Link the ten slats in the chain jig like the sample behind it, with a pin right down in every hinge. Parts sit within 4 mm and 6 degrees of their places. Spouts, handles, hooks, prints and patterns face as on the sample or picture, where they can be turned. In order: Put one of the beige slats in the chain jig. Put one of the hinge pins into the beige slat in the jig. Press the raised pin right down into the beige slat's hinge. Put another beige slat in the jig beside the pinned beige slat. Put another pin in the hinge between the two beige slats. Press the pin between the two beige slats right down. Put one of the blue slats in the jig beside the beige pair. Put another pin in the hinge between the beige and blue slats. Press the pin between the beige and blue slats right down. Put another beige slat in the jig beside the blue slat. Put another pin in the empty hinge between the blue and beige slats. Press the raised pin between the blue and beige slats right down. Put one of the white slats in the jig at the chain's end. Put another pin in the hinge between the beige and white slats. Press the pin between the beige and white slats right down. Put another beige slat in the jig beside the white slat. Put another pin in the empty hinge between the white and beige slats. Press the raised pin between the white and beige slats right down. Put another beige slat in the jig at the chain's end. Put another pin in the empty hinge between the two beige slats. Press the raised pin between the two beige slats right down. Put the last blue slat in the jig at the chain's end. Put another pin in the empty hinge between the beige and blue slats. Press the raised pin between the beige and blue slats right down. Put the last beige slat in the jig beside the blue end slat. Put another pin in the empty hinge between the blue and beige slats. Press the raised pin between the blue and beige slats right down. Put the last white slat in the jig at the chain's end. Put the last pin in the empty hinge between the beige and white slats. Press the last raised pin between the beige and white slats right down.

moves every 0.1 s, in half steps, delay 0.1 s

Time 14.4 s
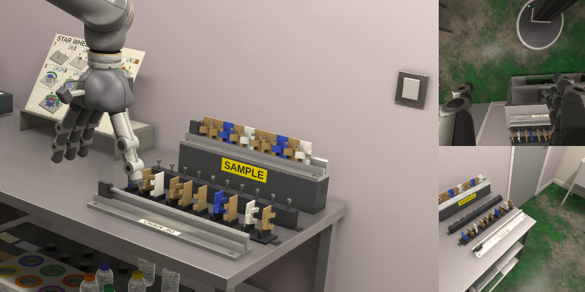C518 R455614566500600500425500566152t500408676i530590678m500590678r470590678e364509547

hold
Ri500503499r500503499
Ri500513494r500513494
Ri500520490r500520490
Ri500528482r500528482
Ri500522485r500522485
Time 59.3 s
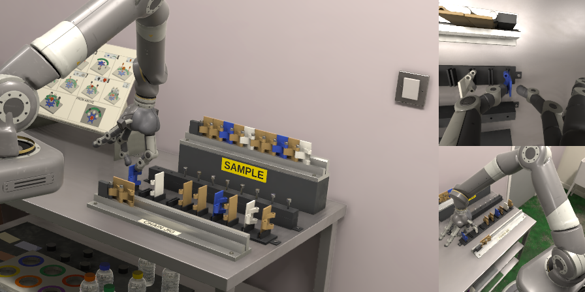C518 R452675749487599509419484556018t500478676i530623658m500519678r470623659e459545665

R499502499
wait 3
R500500500t500506500i500502498m500495500r500502498
R501502501e507508499
Rt500506500m500495500
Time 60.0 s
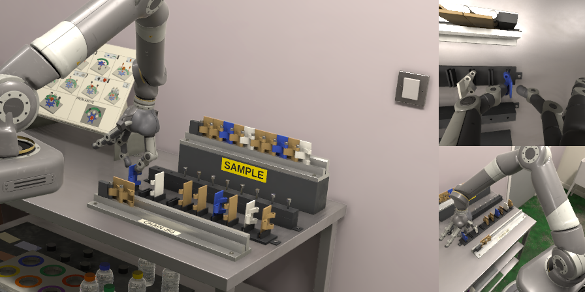C518 R452675749487599509419484556014t500480676i530623659m500518678r470622659e460545665

R500502500t500506500i500502498m500495500
R500502500t500506500m500495500
Rt500506500m500495500
R500504500t500505500m500495500
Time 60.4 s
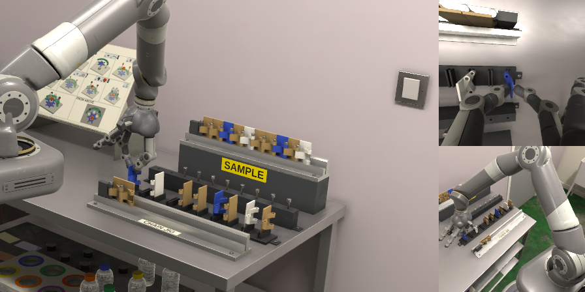C518 R452676749487599509419484556002t500487676i530622659m500512678r470622660e460546665

Rt500505497i500502498m500492496r500502498
R500496500t500513493i500499501m500478488r500499501
R500484500t500521488i500495504m500466480r500495504
R499462499t500523488i500492506m500465479r500492506
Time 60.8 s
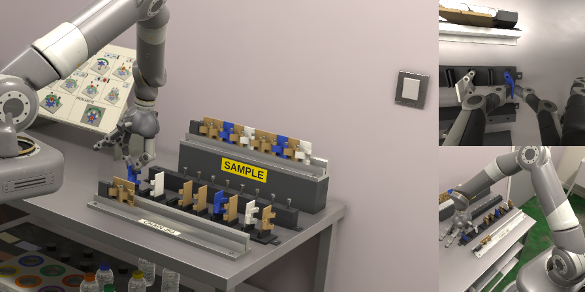C518 R452675749487599509419484556000t500489676i530620661m500510678r470621661e460545665

R497446494500504500500i500491506m500465479r500491507
R489448483499514501500i500492506r500492506
R479460470499526501500i500492505r500492505
R468476450500542500500i500492505r500496503
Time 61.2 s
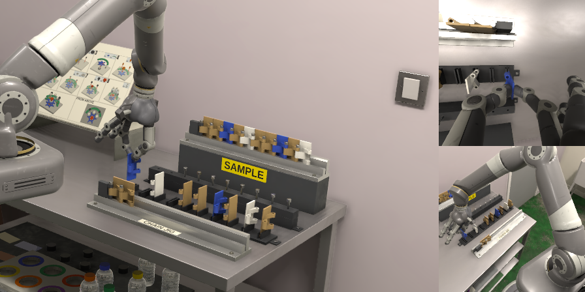C518 R451665746488599510423484562000t500490675i530611668m500510678r470611668e455537659

R467486434500556500500r500497502
R493492429499562501500i500494503r500496502
R525496434499564501500i500494503r500499501
R552500436499568501500i500494503r500498501
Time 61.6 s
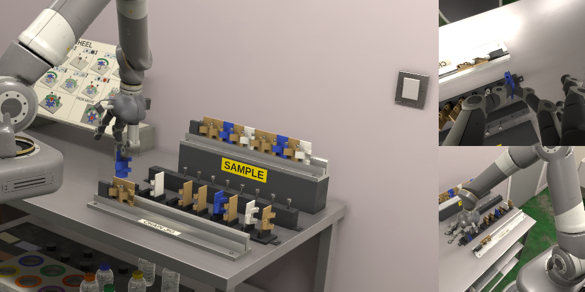C518 R447662732493599514456484588000t500490675i530602673m500510678r470605672e445525651

R565500438499568501500i500495502r500497501
R569500439497568500500i500495502r500499501
R569500439497568500500r500497501
R554502437499566501500
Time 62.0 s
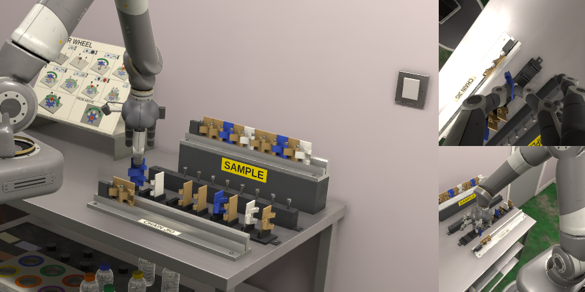C518 R462662719500599515506485599000t500490675i530596676m500510678r470605672e440520645

R534502437500562500500r500502498
R505504442499552499500
R484504452499542499500
R481504468499526499500
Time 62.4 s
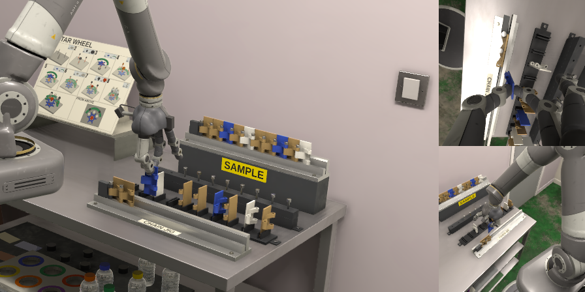C518 R467663706506599513548485586000t500490675i530595676m500510678r470600675e433516643

R489502483499512499500
R496502493499506501500
R499500499499502501500
R500500500
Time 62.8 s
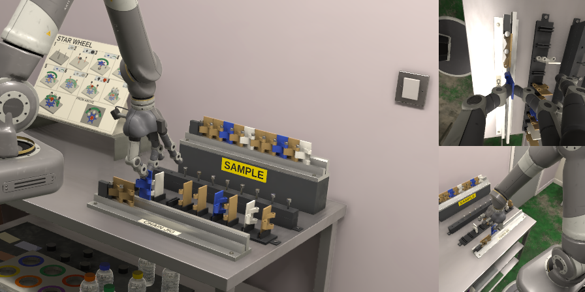C518 R465664702507599512557486581000t500490675i530595676m500510678r470601675e431515643

hold
hold
hold
R499504499501498499500
R497510500502498496500
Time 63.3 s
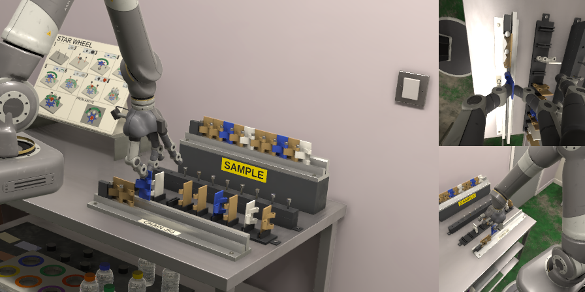C518 R465664702508599513556485582000t500490675i530595676m500510678r470601675e431515643

R497516500
R500520500
R501522499
R500522500
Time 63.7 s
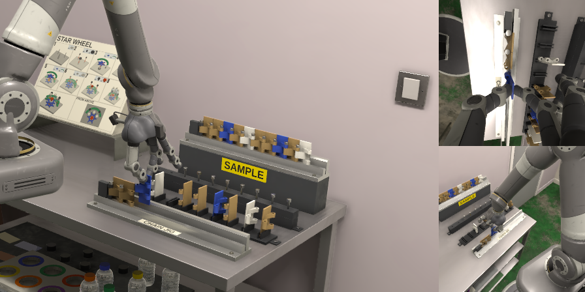C518 R465668702509599513556484582000t500490675i530595676m500510678r470601675e433517646

R500522500
R500522500
R500520500
R500518500
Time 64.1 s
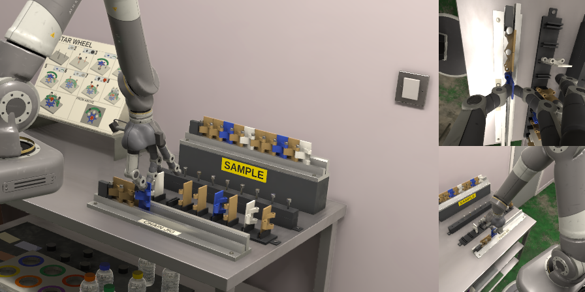C518 R465673702509599513556484582000t500490675i530595676m500510678r470601675e435519650

R500514500
R497510500
R494504503
R493502504
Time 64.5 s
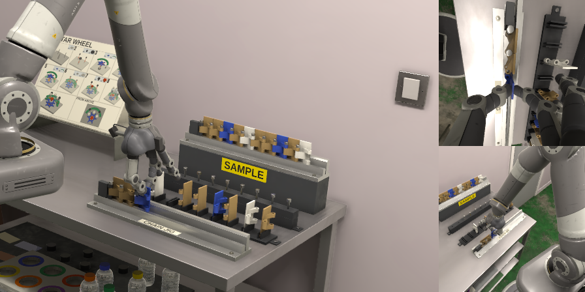C518 R464675703509599513556484582000t500490675i530595676m500510678r470601675e436520652

R491500505
R490500507
R490500507
R491500505
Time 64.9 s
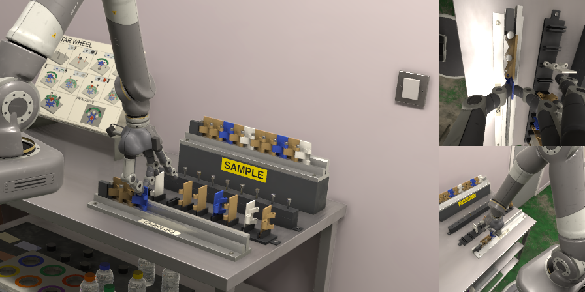C518 R462676704509599513556484582000t500490675i530595676m500510678r470601675e434520653

R493498504
R496498504
hold
R500500500
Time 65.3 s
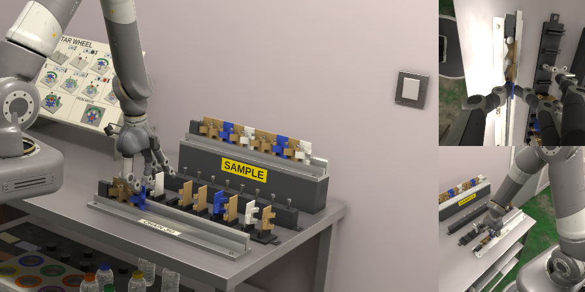C518 R461675705509599513556484582000t500490675i530595676m500510678r470601675e434520654

hold
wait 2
Rt500511495m500481491r500504498
R500502500t500501500m500499500r500501500
R500500500t500498500m500501500
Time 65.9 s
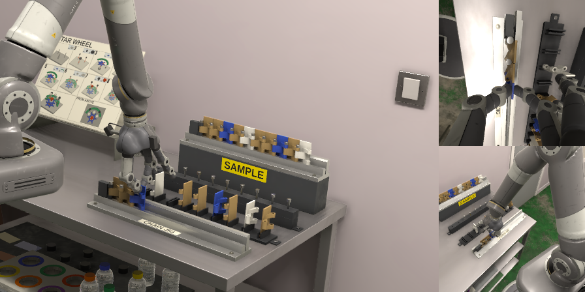C518 R461676705509599513556484582000t500489675i530595676m500511678r470603674e434520654

R500496500t500497500m500502500
R500484500t500496499m500503499
R500470500t500491500i500508496m500507500r500508495
R503458506500496500500t500488500i500517491m500511500r500516489
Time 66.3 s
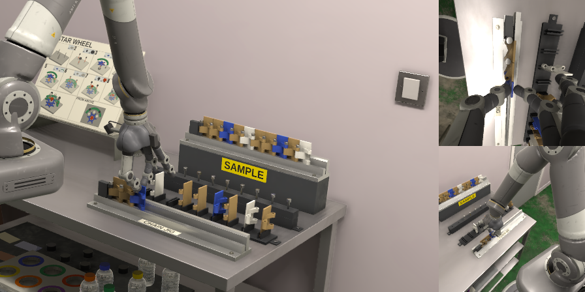C518 R461672705509599513556484582007t500485675i530596675m500515678r470601675e432518651

R508452517500488500500i500517491m500508500r500513491
R520468539499472501500i500516489r500515489
R533488560497458503500i500514489
R542500576497446503500i500511491
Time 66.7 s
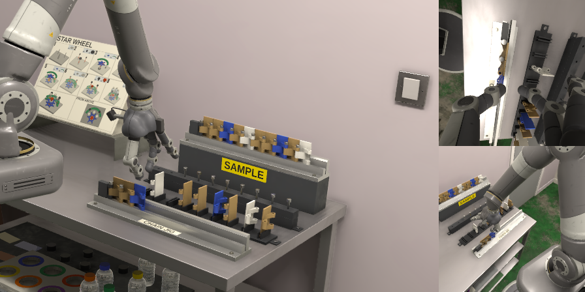C518 R465665713506599513538485591024t500475675i530617663m500523678r470614666e436519648

R548502587496438501500i500508494r500505496e579552521
R548502590496434501500r500505496
R548504590497434500500r500505496
R548504590499436499500r500505496
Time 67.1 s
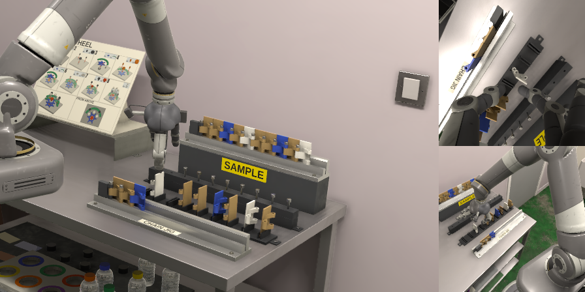C518 R475666732499599511491489599025t500475675i530625657m500523678r470620661e453532654

R548502590497436497500r500505496
R548502590497436497500
R545504587499438499500
R537516570500450497500
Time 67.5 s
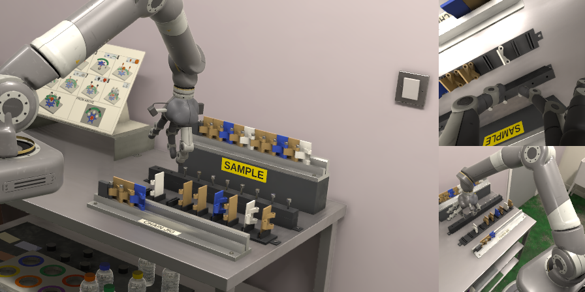C518 R485666752495600507445492583025t500475675i530625657m500523678r470623659e462549665

R527528551500464497500r500502498
R515540530500478497500
R508546514
R503536503501498499500
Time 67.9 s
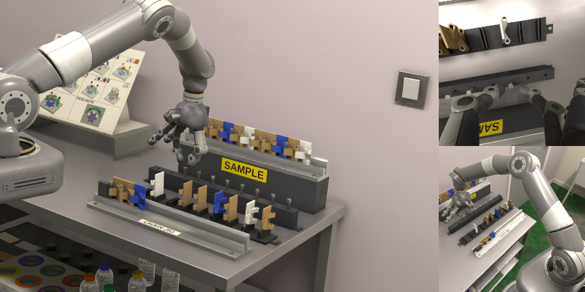C518 R489675759495600505431493572025t500475675i530625657m500523678r470623659e464560673

R501520499r500503497
hold
R500502500
hold
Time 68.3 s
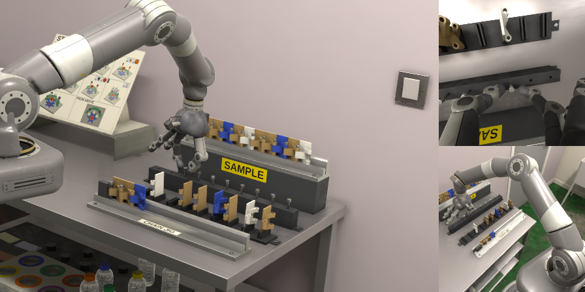C518 R490677759495600505431493572025t500475675i530625657m500523678r470622659e465562673

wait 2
Rt500504500m500496500r500502498
R499502499
Rm500496500
R501502499t500504500m500496500r500503497
Rt500504500m500496500
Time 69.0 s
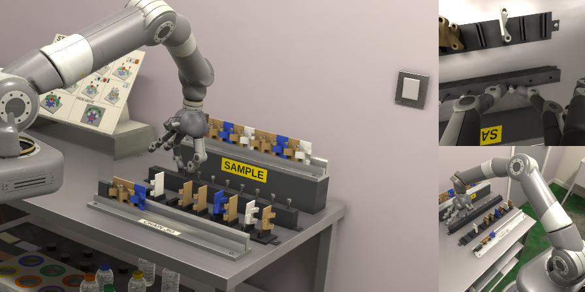C518 R489678759495600505431493572017t500479675i530625657m500519678r470621660e465562673

R500502500t500504500m500496500
Rt500504500m500496500
R500498500t500504500m500496500
R500492500t500499500m500499500
